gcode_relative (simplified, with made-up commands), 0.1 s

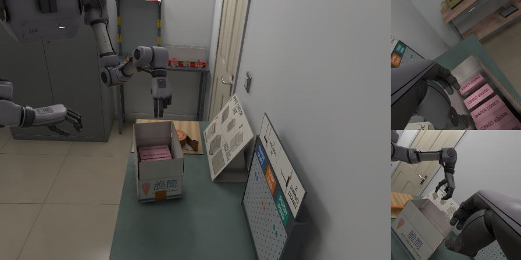R 561 -153 1232, 5 49 -87, 10 86 50, 22, tips 15 28 125, 22 65 125, 5 66 125, -12 66 122, -32 67 109. L 539 220 1176, -7 5 -100, -87 49 8, 50, tips 16 -14 125, 23 -79 125, 5 -79 125, -11 -40 66, -27 -38 59. Base. Camera 1431 -469 1803, -58 61 -53, 68 73 8

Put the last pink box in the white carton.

M2
